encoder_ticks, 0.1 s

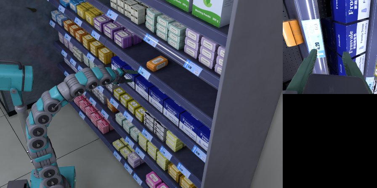R joints -17 -1 -1 17 23 19 85, 535 270 1052, 70 54 -46, -52 -6 -85, 48. Torso joints 203. Camera 422 -1173 2080, 8 78 -62, 99 -11 -1
1852,2035,2034,2240,2314,2263,3012,48,203

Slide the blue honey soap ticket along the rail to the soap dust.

1851,2054,2019,2207,2301,2284,2987,48,203
